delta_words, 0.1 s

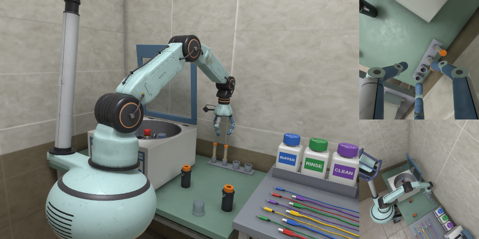R 231 372 1268, 0 100 0, 55 0 83, 55, tips 0 -35 146, 31 18 146, -31 18 146. Base. Camera 1296, 1 24 97, 100 -4 0

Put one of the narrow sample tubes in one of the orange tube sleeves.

R left 1 down 25 away 51 ccw 1 tipright 1 open 1t500499500i500500500m500501500 B500500500
